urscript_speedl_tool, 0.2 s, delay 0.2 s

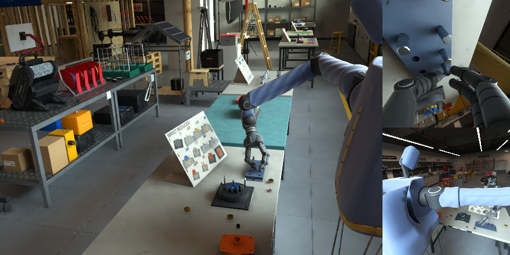R 313 819 1660, 11 76 -64, 84 -42 -35, 13, tips 0 -18 177, 15 17 178, -15 17 178. Base. Camera 871, -2 33 94, 100 5 0

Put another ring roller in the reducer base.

speedl(in_tool([0.000, 0.000, 0.000, 0.00, 0.00, 0.00]), a=5)
rq_move(255)
set_thumb([0.000, 0.006, 0.000])
set_index([0.000, -0.007, 0.000])
set_middle([0.000, -0.014, 0.000])
set_base([0.000, 0.000, 0.00])
